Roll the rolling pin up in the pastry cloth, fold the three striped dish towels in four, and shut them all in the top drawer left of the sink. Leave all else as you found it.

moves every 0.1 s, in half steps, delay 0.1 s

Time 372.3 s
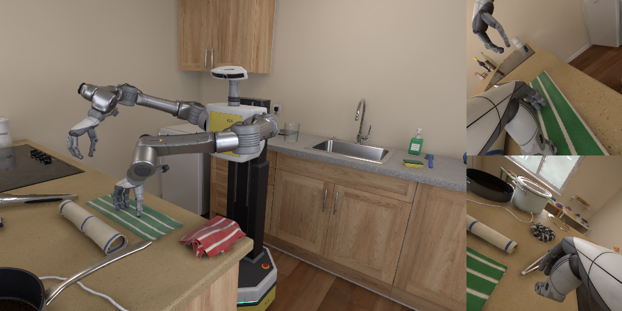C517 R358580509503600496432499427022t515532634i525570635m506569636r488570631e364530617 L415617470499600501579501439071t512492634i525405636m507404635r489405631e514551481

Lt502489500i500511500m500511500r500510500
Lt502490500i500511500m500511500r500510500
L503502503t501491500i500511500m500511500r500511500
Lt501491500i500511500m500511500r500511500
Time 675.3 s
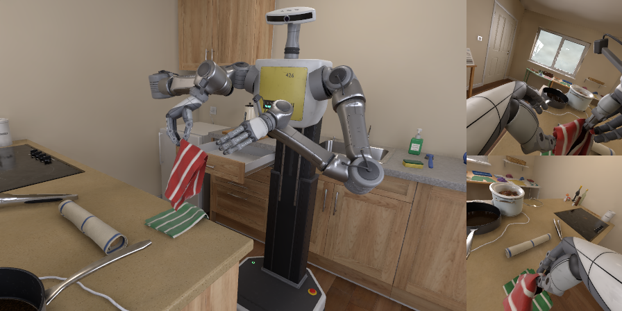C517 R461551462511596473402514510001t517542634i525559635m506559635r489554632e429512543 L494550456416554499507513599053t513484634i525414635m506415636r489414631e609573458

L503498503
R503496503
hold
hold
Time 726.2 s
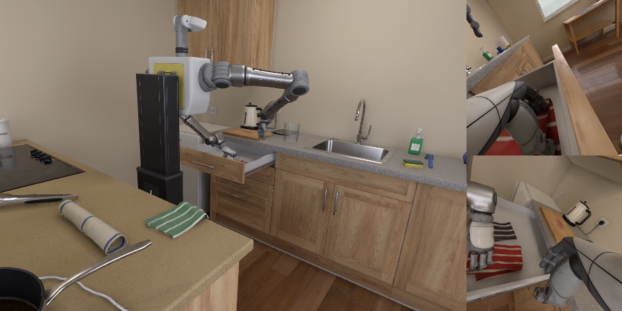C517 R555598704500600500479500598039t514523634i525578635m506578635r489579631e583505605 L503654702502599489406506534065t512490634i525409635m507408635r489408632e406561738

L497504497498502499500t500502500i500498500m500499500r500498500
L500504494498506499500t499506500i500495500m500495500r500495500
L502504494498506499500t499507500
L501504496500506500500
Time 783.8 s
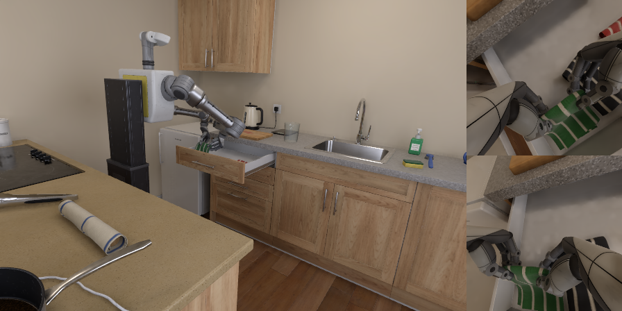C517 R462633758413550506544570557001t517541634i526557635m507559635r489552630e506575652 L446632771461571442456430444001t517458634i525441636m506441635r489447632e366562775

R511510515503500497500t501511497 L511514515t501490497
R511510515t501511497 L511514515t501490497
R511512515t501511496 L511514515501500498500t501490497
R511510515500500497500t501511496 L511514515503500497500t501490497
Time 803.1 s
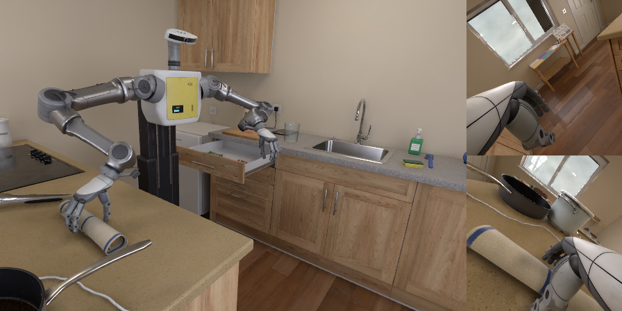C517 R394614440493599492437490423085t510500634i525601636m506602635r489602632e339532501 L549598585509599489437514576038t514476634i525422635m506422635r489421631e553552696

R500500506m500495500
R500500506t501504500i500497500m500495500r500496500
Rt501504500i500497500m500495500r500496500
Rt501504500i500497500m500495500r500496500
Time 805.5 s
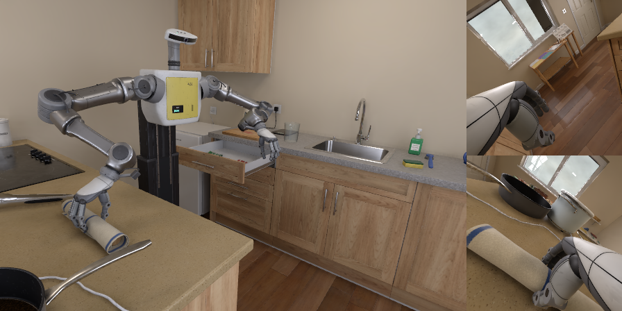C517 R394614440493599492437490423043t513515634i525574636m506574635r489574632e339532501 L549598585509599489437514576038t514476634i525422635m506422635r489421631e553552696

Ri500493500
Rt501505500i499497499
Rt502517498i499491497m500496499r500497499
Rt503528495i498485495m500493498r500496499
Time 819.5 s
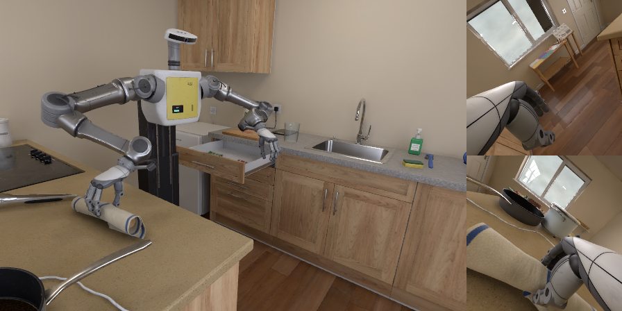C517 R400608449485597482438476425040t513516635i526571637m507572636r489571631e342535500 L549598585509599489437514576038t514476634i525422635m506422635r489421631e553552696

R507500514501502498500t504539490
R507502514t504539490
R509502513500502497500t504539490
R508502515500502497500t504539490
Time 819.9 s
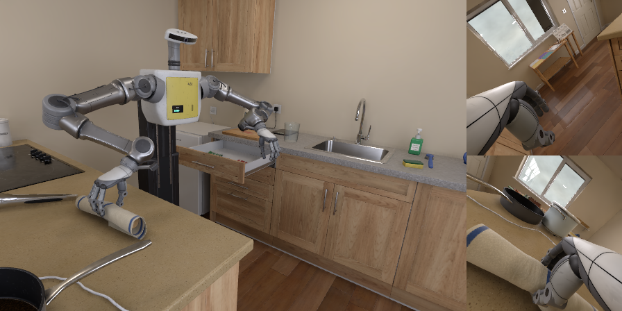C517 R402609452485597483438477425040t513516635i526571637m507572636r489572631e343537500 L549598585509599489437514576038t514476634i525422635m506422635r489421631e553552696

R507502514501502498500t504539490
R505504512501502498500t504539490
R508506512t504539490
R508506512500502497500t504539490
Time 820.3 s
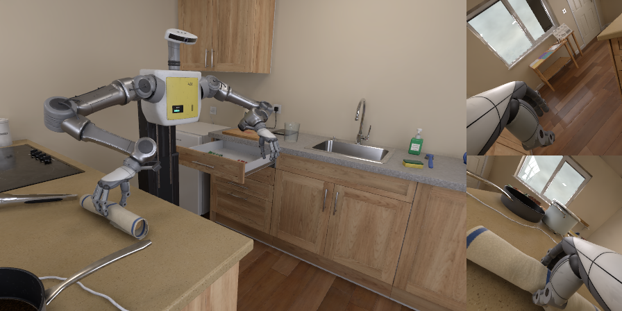C517 R404610454486598484437478426040t513515635i526571637m507572636r489572631e344539500 L549598585509599489437514576038t514476634i525422635m506422635r489421631e553552696

Rt504539490
Rt504539490
Rt504539490
Rt504539490
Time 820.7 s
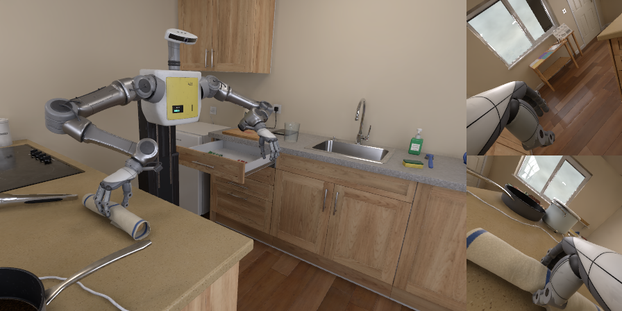C517 R405611455486598484436479426040t513515635i526571637m506572636r489572631e345541500 L549598585509599489437514576038t514476634i525422635m506422635r489421631e553552696

Rt504539490
Rt504539490
Rt504539490
Rt504539490
Rt504539490
Rt504539490
Rt504539490
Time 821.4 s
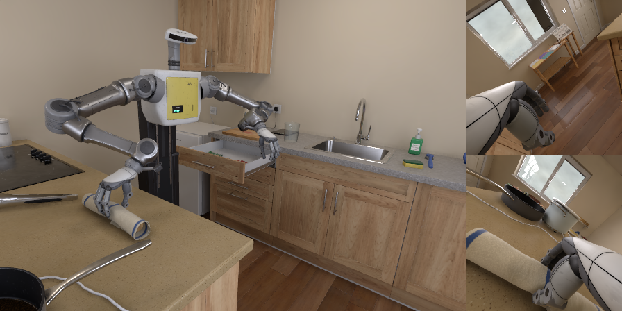C517 R405611455486598484436479426040t513515635i526571637m506572636r489573631e345541500 L549598585509599489437514576038t514476634i525422635m506422635r489421631e553552696

Rt504539490
Rt504539490
Rt504539490
Rt504539490
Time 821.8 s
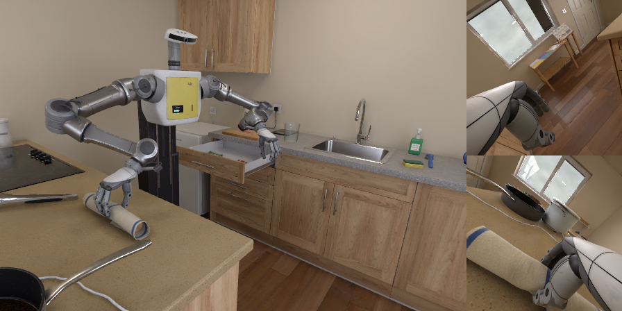C517 R405611455486598484436479426040t513515635i526571637m506572636r489572631e345541500 L549598585509599489437514576038t514476634i525422635m506422635r489421631e553552696

Rt504539490i497477492
Rt504539490r500496499
Rt504539490
Rt504539490
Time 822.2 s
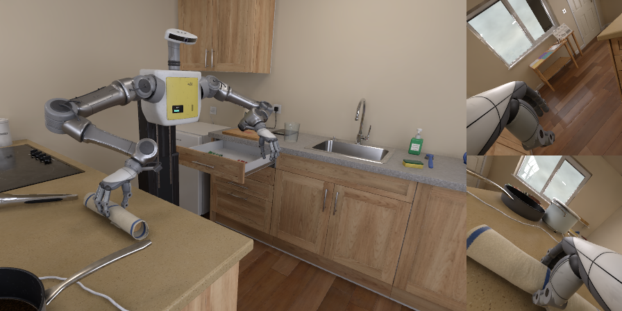C517 R404611455487598484436479426040t513515635i526571637m506572637r489572631e345541500 L549598585509599489437514576038t514476634i525422635m506422635r489421631e553552696

Rt504539490
Rt504539490
Rt504540490
Rt504539490
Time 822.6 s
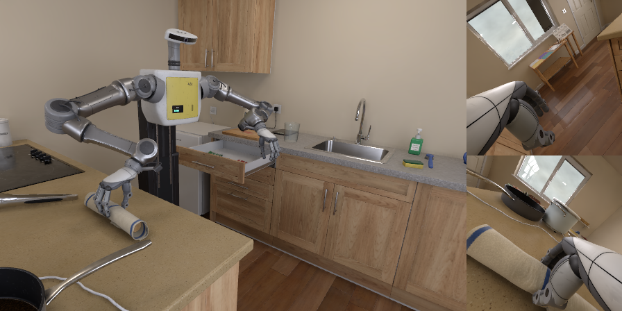C517 R405611455487598484436479426040t513515635i526571637m506572637r489572631e345541500 L549598585509599489437514576038t514476634i525422635m506422635r489421631e553552696

Rt504539490
Rt504539490
Rt504540490
Rt505540490
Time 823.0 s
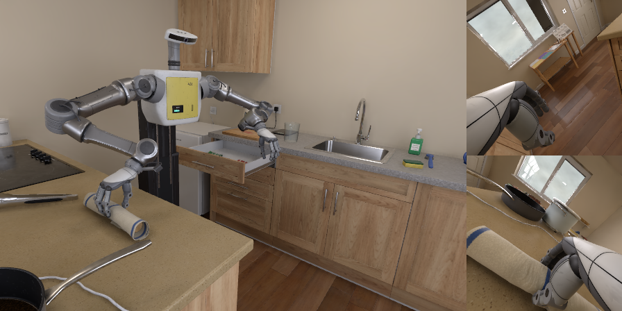C517 R404611455486598484436479426040t513515635i526571637m506571637r489572631e345541500 L549598585509599489437514576038t514476634i525422635m506422635r489421631e553552696

Rt504540490
Rt504540490
Rt505540490
Rt505540490
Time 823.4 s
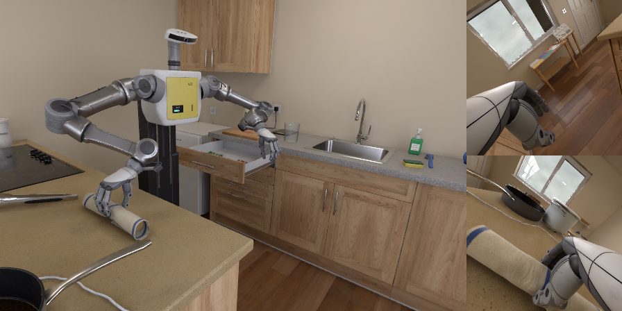C517 R405611455487598484436479426041t513514635i526570637m506571636r489572631e345541500 L549598585509599489437514576038t514476634i525422635m506422635r489421631e553552696

Rt505540490
Rt505540490
Rt505540490
Rt504540490
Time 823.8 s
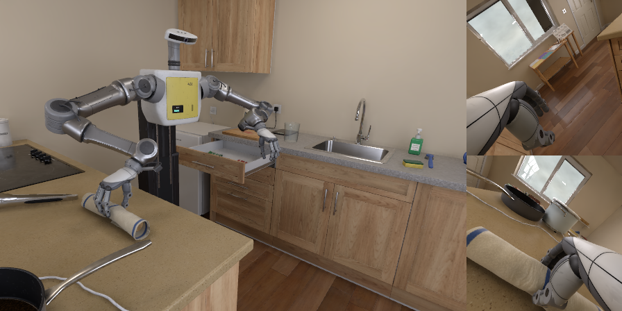C517 R404611455487598484436479426040t513515635i526571637m506572637r489572631e345541500 L549598585509599489437514576038t514476634i525422635m506422635r489421631e553552696

Rt505540490
R500494503500500500500t505540490
Rt505540490
Rt505540490
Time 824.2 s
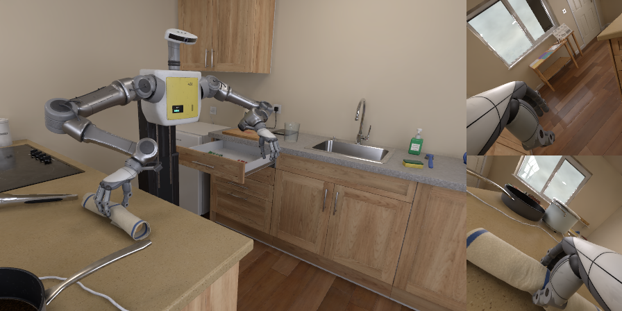C517 R405611455487598484436479426040t513515635i526571637m506571636r489571631e345541500 L549598585509599489437514576038t514476634i525422635m506422635r489421631e553552696

R499498504t504539490
Rt504539490m500488495
R499496504t504539490i497477492
Rt504539490
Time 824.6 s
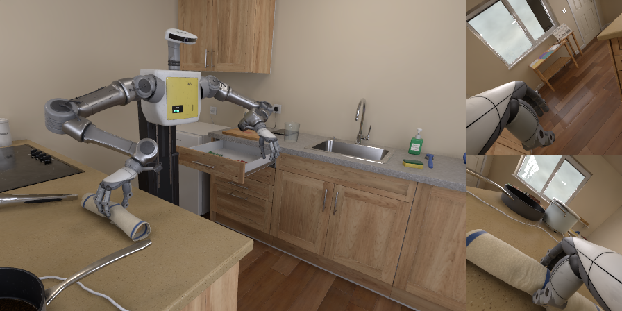C517 R405611455486598484436479426039t513516635i526570637m507571636r489572631e345541500 L549598585509599489437514576038t514476634i525422635m506422635r489421631e553552696

Rt504539490i496477492
Rt504539490
Rt504539490
Rt504539490m499488496
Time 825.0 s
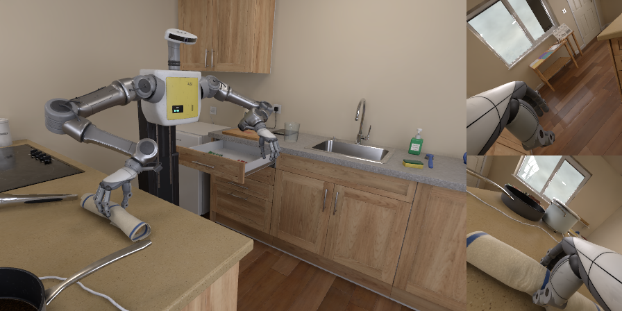C517 R405611455487598484436479426039t513515635i526570637m507571636r489572631e345541500 L549598585509599489437514576038t514476634i525422635m506422635r489421631e553552696

Rt504539490
Rt504539490
Rt504539490
Rt504539490
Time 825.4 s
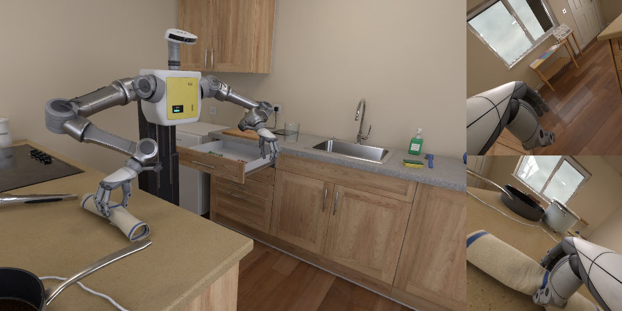C517 R404611455486598484436479426038t513517635i526570637m507572637r489571631e345541500 L549598585509599489437514576038t514476634i525422635m506422635r489421631e553552696

Rt504539490
R499498504500500500500t504539490
R500502503t504539490m500487495
R502504504t504539490
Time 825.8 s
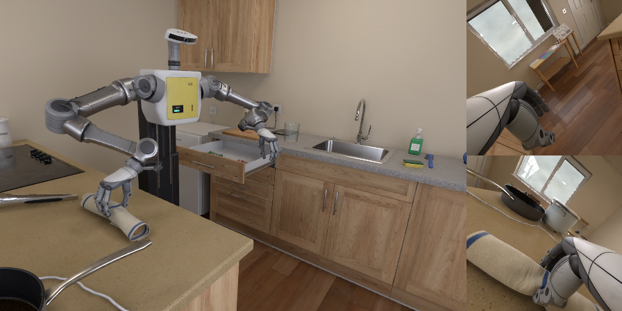C517 R405611455486598484436479426039t513516635i526570637m507571637r489571631e345541500 L549598585509599489437514576038t514476634i525422635m506422635r489421631e553552696

R502506504501500498500t504539490
R500508506t505540490m499487495
R500508506t505540489i497477492
R499508504501500498500t505540489
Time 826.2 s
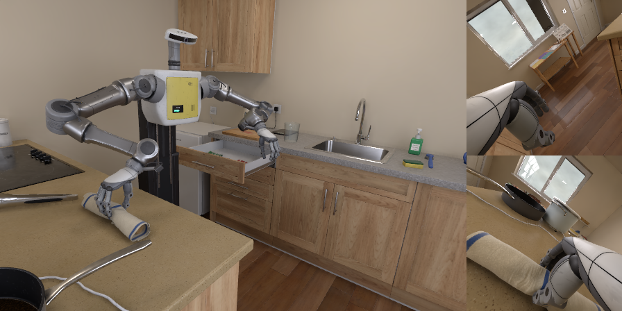C517 R405612456487598485435480426040t513515635i526570637m507571637r489572631e345542500 L549598585509599489437514576038t514476634i525422635m506422635r489421631e553552696

Rt505541489
Rt505541490
Rt505541490r500496499
Rt505541490
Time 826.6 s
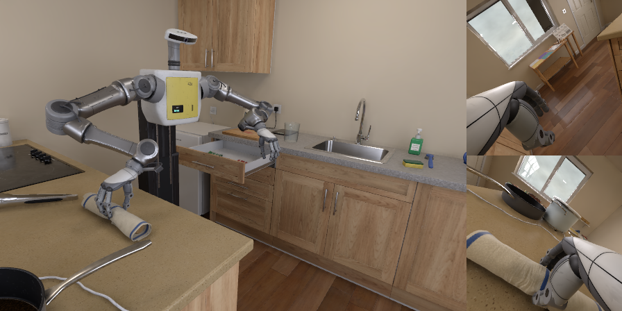C517 R405612456487598485435480426040t513514635i527569637m507571637r489572631e345542500 L549598585509599489437514576038t514476634i525422635m506422635r489421631e553552696

Rt505542490
Rt505541490
Rt504536492i496483494m499492496r500499500
Rt501518498i498502499m500506499r500511501
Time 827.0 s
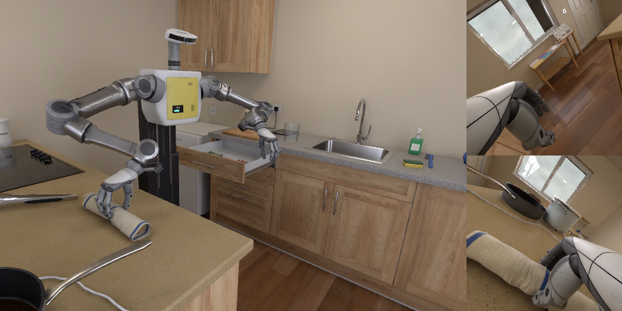C517 R405612456487598485435481426040t513514635i527569637m507571637r489573631e345542500 L549598585509599489437514576038t514476634i525422635m506422635r489421631e553552696

Rt499497499i499519499m500517499r500518501
Rt498490499i500524498m500518499
Rt498485499i498523498m500519499r500514499
Rt499491500i499511499m500510500
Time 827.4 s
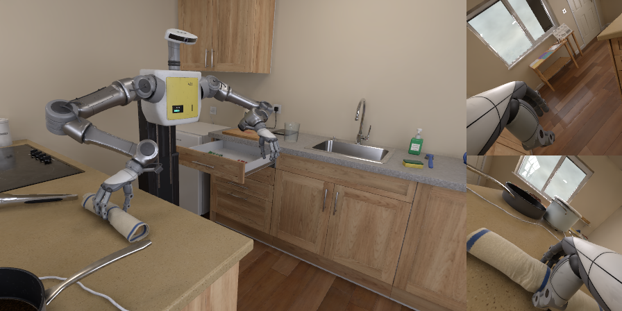C517 R405613456488598485435481426065t512510634i526591636m507590635r489590632e345542500 L549598585509599489437514576038t514476634i525422635m506422635r489421631e553552696

Rt500498500i499502500
Ri500498500
hold
hold
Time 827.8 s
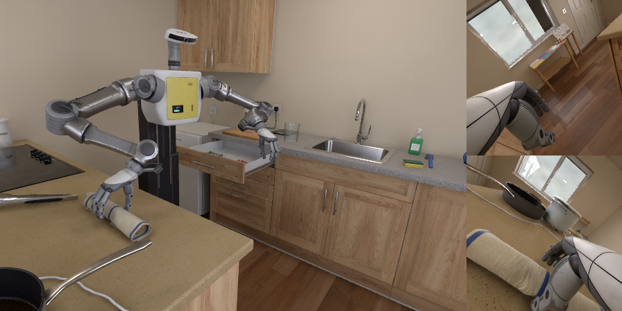C517 R405613456488598485435481426076t511505634i525597635m507597636r489597631e345542500 L549598585509599489437514576038t514476634i525422635m506422635r489421631e553552696

hold
hold
R500488503t500498500i500502500m500502500r500503500 L491490474499506502500t500502500i500499500m500499500r500499500
R500478503500498500500t499496500i500504500m500503500r500504500e500480494 L480484446496514505500t499505500i500495500m500495500r500495500
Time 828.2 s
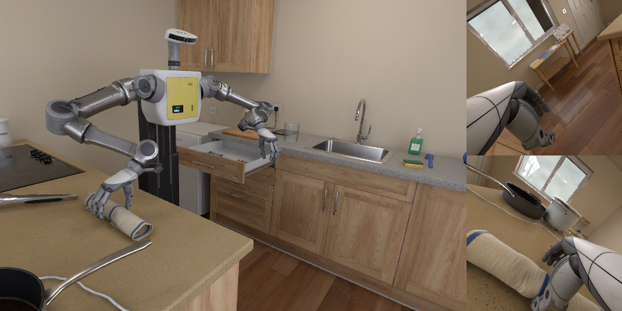C517 R405613456488598485435481426075t511505634i525597635m507597636r489597631e345542500 L549598585509599489437514576038t514476634i525422635m506422635r489421631e553552696

R499476502e500478494 L475480431496518505500t499508500i500492500m500492500r500492500
R499476502 L478480431495518503500t498510499i500490500m500490500r500490500
R497476503503500500500 L479480432493516505500t498511499i500490500m500490500r500489500
R499476504 L478482434493516505500t498511500i500489500m500489500r500489500
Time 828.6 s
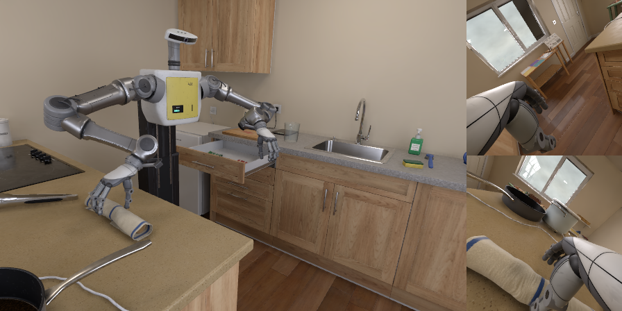C517 R405608456488598486436481426082t511502634i525600635m507600636r489600631e345538500 L544594569504599485447515583058t513486634i525412635m506412635r489411631e555553685

R499478504 L478484434493518505500t498510500i500490500m500489500r500490500
R499480504500498500500 L481486433495518506500t499507500i500493500m500493500e506492444
R499480502 L482488432495516506500e504492443
R499482502 L482490432493516505500e500496442
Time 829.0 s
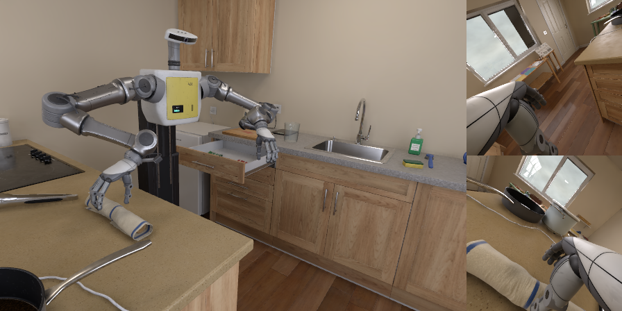C517 R405604456488598486437482425083t511502634i525600635m507600636r489600631e344535499 L539591554498598482457515589081t511498634i525400636m506400635r489400631e556553673

R499484504500500497500 L481494433493518505500e499498443
R498486506 L482496432495518506500
R496488507500498497500 L484496433496518505500
R495488509497496497500 L485496432496520505500
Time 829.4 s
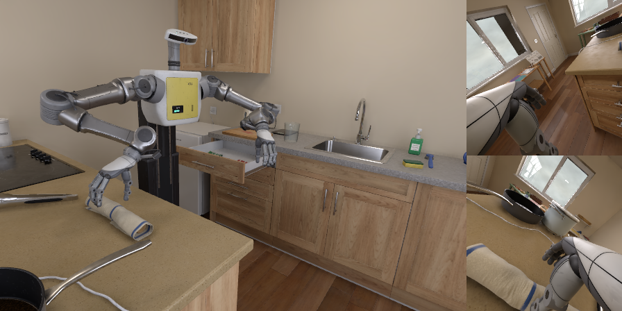C517 R405601456489598486437483425083t511502634i525600635m507600636r489600631e343533500 L535590539491598480468516593082t511498634i525400636m506400635r489400631e556551660

R492488512495496496500 L485498432498522506500
R490488512497498495500 L485498432498522506500
R487490515498498496500 L486498430498520506500
R486490517497498497500 L488498429498520506500
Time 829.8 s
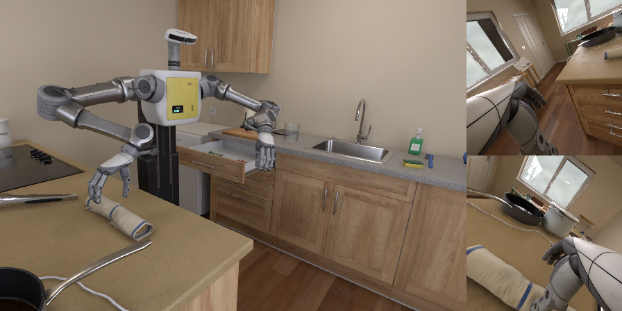C517 R403599458493598484438483424083t511502634i525600635m507600636r489600631e340529501 L531590523484597481483516597082t511498634i525400636m506400635r489400631e555547646

R486492517495498496500 L488498429498522506500e482466423
R484492518497498495500 L488498429498522506500e477460419
R483494520497496495500 L489498430498520506500
R483494520 L491498434498518506500
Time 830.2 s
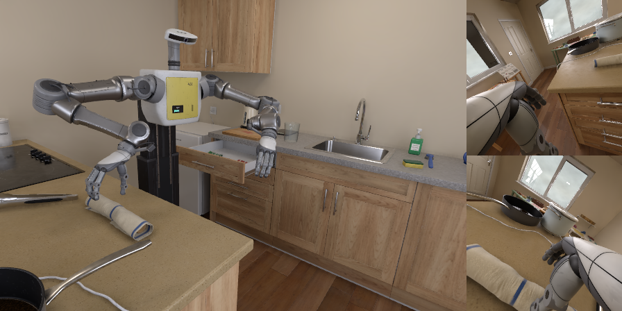C517 R400598461496598481439483423083t511502634i525600635m507600636r489600631e336524503 L528590507476596484499516599082t511498634i525400635m506400635r489400631e551540630

R490496515498498499500 L493496459497512503500
L498496487
hold
hold
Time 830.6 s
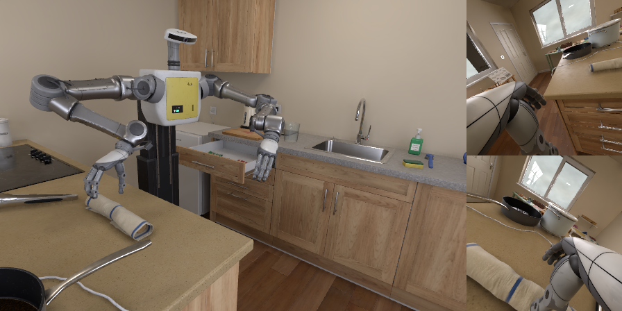C517 R399598463497598480440482422083t511502634i525600635m507600636r489600631e334521504 L527590499473595485506517598082t511498634i525400635m506400635r489400631e546537620

hold
hold
hold
R499498502 L497498503
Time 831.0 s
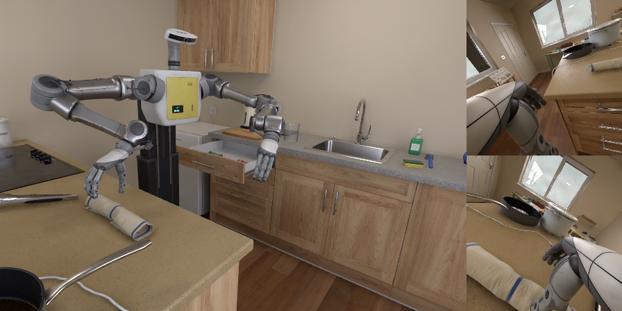C517 R399598463497598480440482422083t511502634i525600635m507600636r489600631e334521504 L527590499473595485505517598082t511498634i525400635m506400635r489400631e546537620

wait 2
R499498504
hold
R500498503
R503498503 B500500498
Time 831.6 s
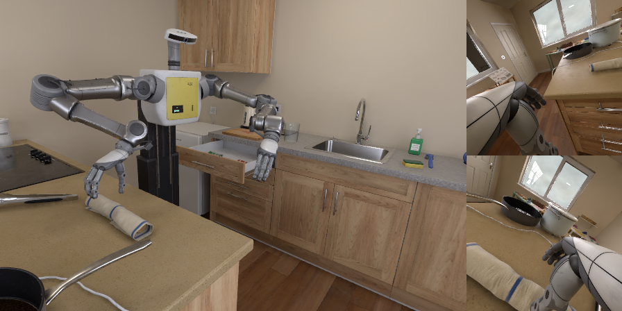C517 R399598463497598480440482422083t511502634i525600635m507600636r489600631e334521504 L527590499473595485505517598082t511498634i525400635m506400635r489400631e546537620

R506498502 B501500497
R509498502500498500500 B502501495
R513498503 B502501494
R515498505500496500500 B502501493
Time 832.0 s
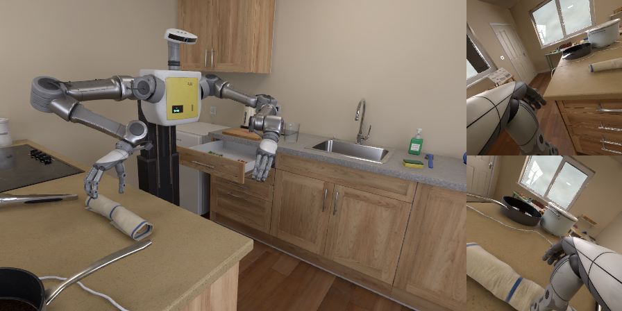C517 R399598463497598480439483422083t511502634i525600635m507600636r489600631e333522504 L525590498473595485506517598082t511498634i525400635m506400635r489400631e546537619

R517496504 B502500491
R520496504498496499500 B503501489
R521498503498494499500 B503501488
R526498504500494500500 B503501487
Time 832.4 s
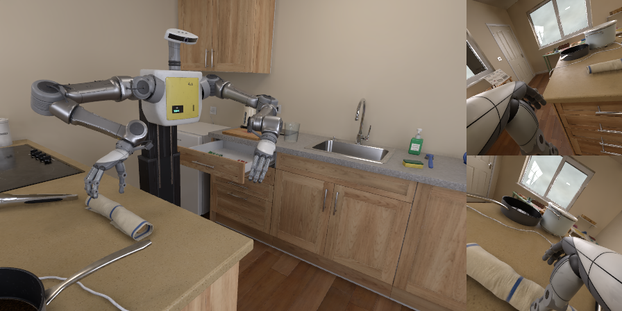C517 R399598463498598480439482422083t511502634i525600635m507600636r489600631e332525505 L522590494473595486509517598082t511498634i525400635m506400635r489400631e547537615

R529498504500494500500 B504501486
R530498505500494500500 B504501484
R533498505500494500500 B505501483
R534498503500492500500 B505502482
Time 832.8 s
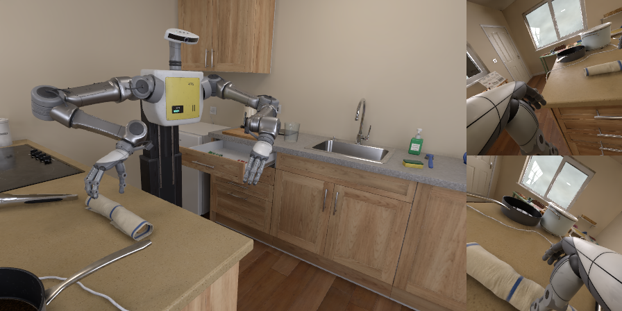C517 R399598463497598480440483422083t511502634i525600635m507600636r489600631e331530506 L517590489472595487514517598082t511498634i525400635m506400635r489400631e547537608

R537498503498492499500 B505502481
R540496506498492499500 B505502480
R542496507500492500500 B506502479
R543498505500490500500e530520484 B506502478
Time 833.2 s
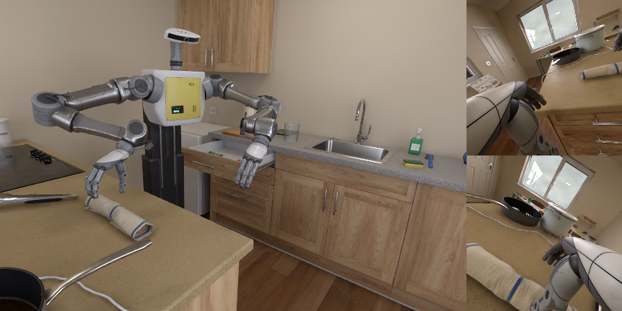C517 R399598463497598480440482422083t511502634i525600635m507600636r489600631e330536508 L511590482472595489519517597082t511498634i525400635m506400635r489400631e547537600

R544498504500490500500 B506501477
R544498504500490500500 B506501477
R546498505498490499500 B506502477
R547498506498490499500 B506502476
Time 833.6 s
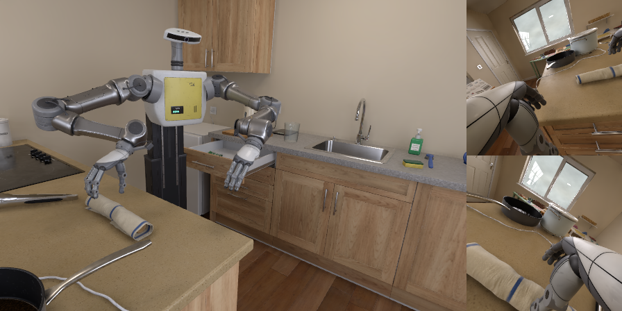C517 R399598463497598480440482422083t511502634i525600635m507600636r489600631e330540509 L502590475471595491526517595082t511498634i525400635m506400635r489400631e546537590

R547496506500490500500 B507502475
R547498506501490498500 B507502475
R549500505501490498500 B507502475
R549498505500490500500 B507502475
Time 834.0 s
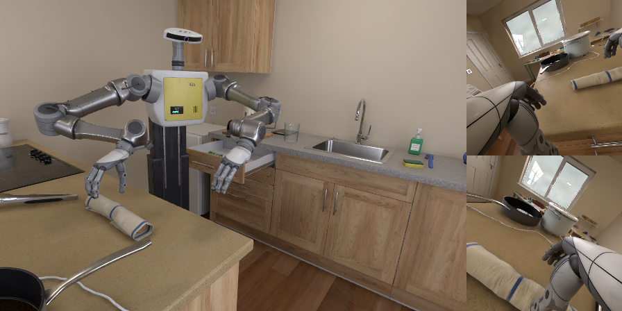C517 R399598463498598480440483422083t511502634i525600635m507600636r489600631e329545511 L492590467470595493533517593082t511498634i525400635m506400635r489400631e545537579

R549496505500490500500 B507502475
R550498506498490499500e537514482 B506502475
R550498506498490499500 B506502475
R547496506500490500500 B507502476
